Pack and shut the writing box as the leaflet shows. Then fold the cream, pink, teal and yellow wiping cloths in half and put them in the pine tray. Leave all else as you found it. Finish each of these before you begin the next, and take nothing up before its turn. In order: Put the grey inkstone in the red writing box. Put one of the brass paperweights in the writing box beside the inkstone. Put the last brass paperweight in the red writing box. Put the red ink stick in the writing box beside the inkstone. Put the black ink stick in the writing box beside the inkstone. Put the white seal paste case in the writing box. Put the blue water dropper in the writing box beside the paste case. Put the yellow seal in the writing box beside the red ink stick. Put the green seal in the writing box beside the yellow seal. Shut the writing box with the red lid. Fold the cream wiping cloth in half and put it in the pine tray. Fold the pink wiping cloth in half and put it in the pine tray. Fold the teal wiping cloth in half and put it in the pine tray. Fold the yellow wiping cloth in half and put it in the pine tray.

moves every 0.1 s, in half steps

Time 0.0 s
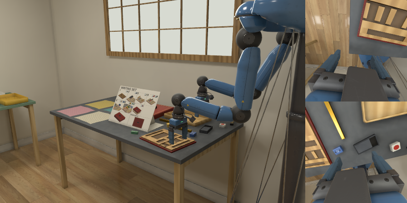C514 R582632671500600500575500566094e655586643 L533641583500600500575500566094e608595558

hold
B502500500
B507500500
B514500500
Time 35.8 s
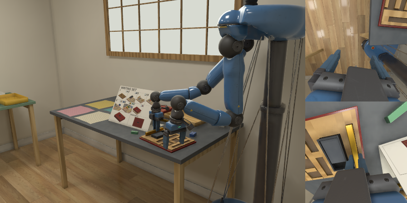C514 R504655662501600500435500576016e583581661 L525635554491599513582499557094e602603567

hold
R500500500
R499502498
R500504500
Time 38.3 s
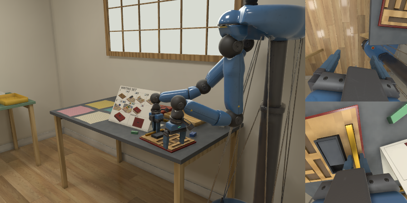C514 R504658662500600500435500576024e582581661 L525635554491599513582499557094e602603567

hold
R502498499
hold
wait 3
R500500500
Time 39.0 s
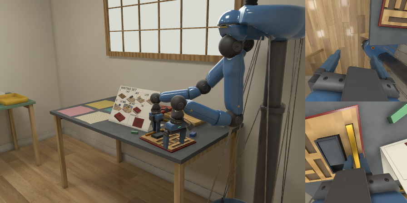C514 R504658662501600500435501576024e582581661 L525635554491599513582499557094e602603567

R500502500
hold
hold
hold
R500492500
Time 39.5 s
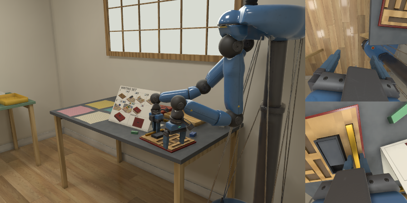C514 R504658662501600500435501576024e582581661 L525635554491599513582499557094e602603567

R500482500501500502509
R508464504
R516452509500502500500
R532462518500516500500
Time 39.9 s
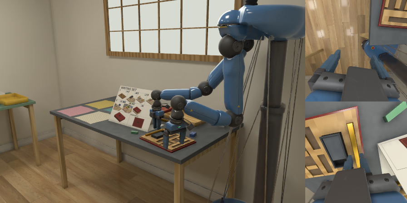C514 R506651663500600500435500576024e586584661 L525635554491599513582499557094e602603567

R548482528500530500500
R561494534500536500500
R566498536500536500500
R567502538499536498500
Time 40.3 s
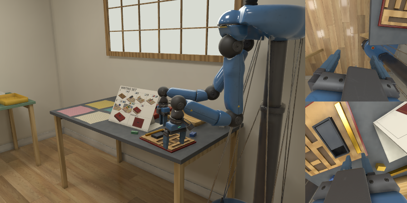C514 R518649670499600500456499590033e598592664 L525635554491599513582499557094e602603567

R563502539499536498500
R556500544500536500500
R548500547502536499500
R539500550502534499500
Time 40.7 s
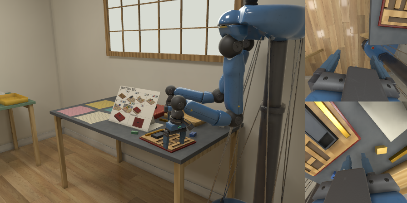C514 R531649680499600500483500598033e609598666 L525635554491599513582499557094e602603567

R531500553500534500500
R529500553500536500500
R530500555499536498500
R528500556499536498500
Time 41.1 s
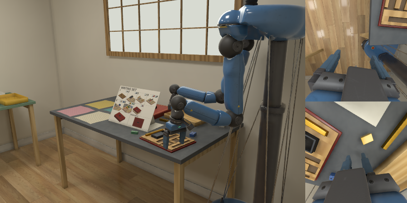C514 R538649692500600500510500600033e614599669 L525635554491599513582499557094e602603567

R526500555500536500500
R521500554500536500500
R513500555502536499500
R492498562502534499500
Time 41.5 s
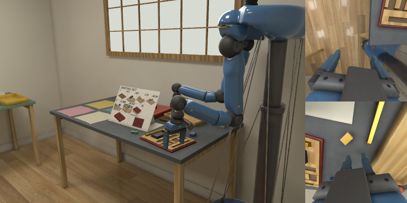C514 R542649704500600500537500593033e615599672 L525635554491599513582499557094e602603567

R472498571500532500500
R458500574500532500500
R453502572500530500500
R459508557500524500500
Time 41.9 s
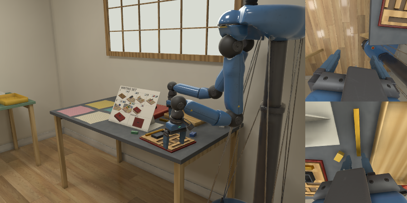C514 R534649720500600500558500581033e604593681 L525635554491599513582500557094e602603567

R470516542503518501500
R486520522
R496518506501502502500
R500510500
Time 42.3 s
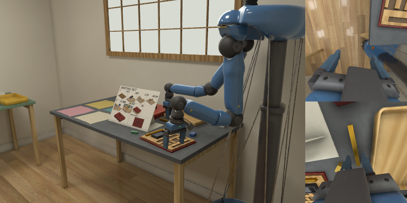C514 R530653726500600500565500576033e599589685 L525635554491599513582499557094e602603567

R500502500500500500500
hold
hold
R500508500
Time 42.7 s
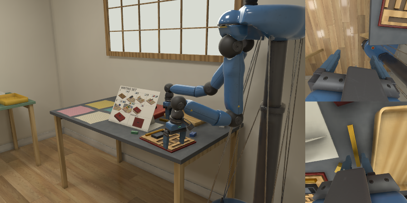C514 R530654726500600500565500576033e599589685 L525635554491599513582499557094e602603567

R500516500
R500522500
R500526500
R500526500
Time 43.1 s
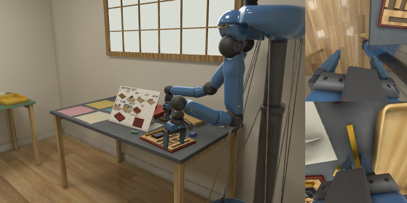C514 R530658726500600500565500576033e598588686 L525635554491599513582500557094e602603567

R500520500
hold
hold
hold
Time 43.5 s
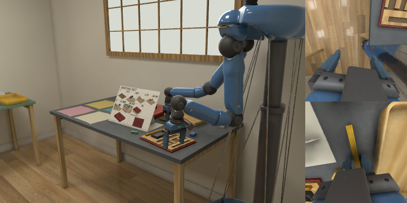C514 R530661726500600500565500576033e598588686 L525635554491599513582499557094e602603567

hold
R500500500500500500467
hold
hold
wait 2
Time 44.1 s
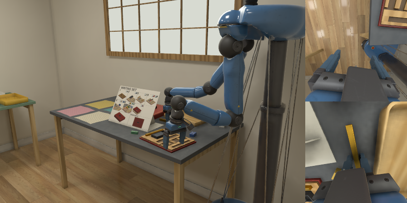C514 R530661726500600500565500576020e598588686 L525635554491599513582499557094e602603567

hold
hold
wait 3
R500490500
R500478500
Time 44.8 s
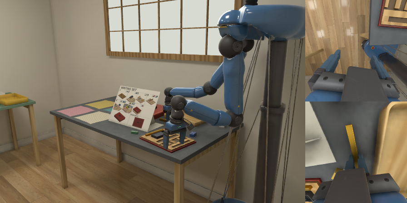C514 R530661726500600500565500576016e598588686 L525635554491599513582499557094e602604567

R499456498
R506440492
R520442472500494500500
R534458447500488500500
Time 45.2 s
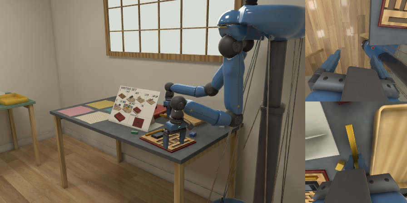C514 R531651724500600500565500576016e601591683 L524635554491599513582499557094e602603567

R542478432500484500500
R547492428499482498500
R549498428499482498500
R546498426500482500500
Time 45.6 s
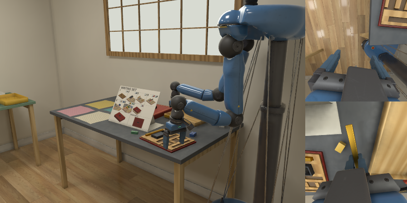C514 R542647708500600500553500585016e613598674 L525635554491599513582499557094e602603567

R541498424500480500500
R531498421500478500500
R518498419500472500500
R505500418498468501500
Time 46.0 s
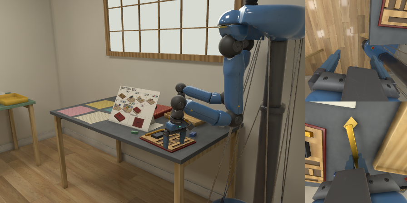C514 R549647690500600501537499593016e624602666 L525635554491599513582500557094e602603567

R496500417498464501500
R493498415500464500500
R493498413500464500500
R493498415498464501500
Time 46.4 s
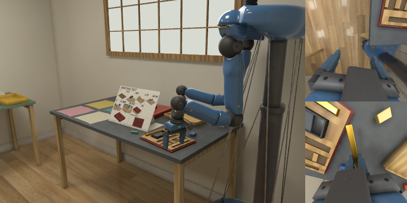C514 R547648672500600500511500599016e626602662 L525635554491599513582499557094e602603567

R493498415498464501500
R493498415500466500500
R493498415500466500500
R493496415498464501500
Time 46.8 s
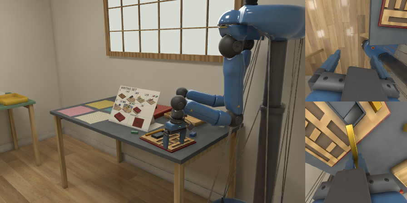C514 R546648653501600501484500599016e624602658 L525635554491599513582500557094e602603567

R493496415498464501500
R493498415500464500500
R493498415500464500500
R496498417498466501500
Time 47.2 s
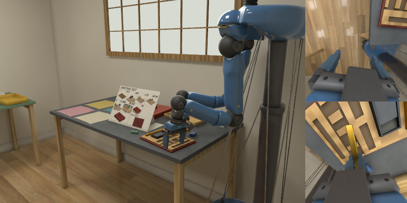C514 R545648634501600501457500590016e621601654 L525635554491599513582500557094e602603567

R495498419498466501500
R495502425498466501500
R495516444498476501500
R498530465498488501500
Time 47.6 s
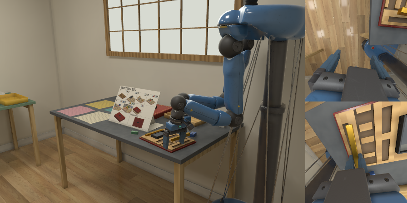C514 R544650618501600500437500578016e617599649 L525635554491599513582499557094e602603567

R501530485500494500500
R501522497
R501510502
hold
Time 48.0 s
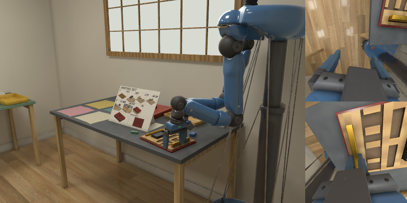C514 R544655616501600500435500576016e616599648 L525635554491599513582499557094e602603567

hold
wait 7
R502498499
R504500499
R502502499
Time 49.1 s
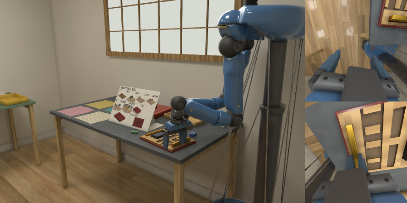C514 R544655616501600500435500576016e617599648 L525635554491599513582499557094e602603567

R501502502
R501502502
R502504499
R502504499
